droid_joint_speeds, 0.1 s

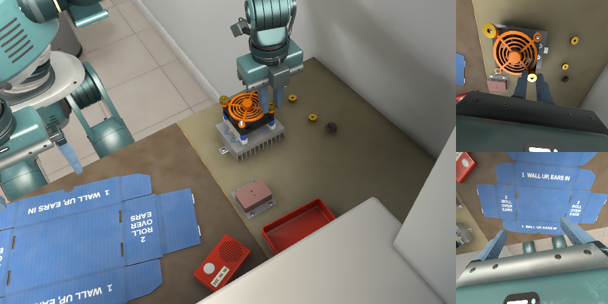R joints 102 13 -84 92 -78 98 -99, 417 13 988, 0 0 -100, 0 -100 0, 110. L joints 76 81 -72 102 89 -95 -165, 407 442 897, 1 0 -100, 10 99 0, 18. Torso joints 313. Base. Camera 872 147 1459, -57 23 -79, 49 86 -10

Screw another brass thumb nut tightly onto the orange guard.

[0.00, 0.00, 0.00, 0.00, 0.00, 0.00, 0.00, 0.00, 0.00, 0.00, 0.00, 0.00, 0.00, 0.00, 0.00, 0.92, 0.000, 0.000, 0.000, 0.00]
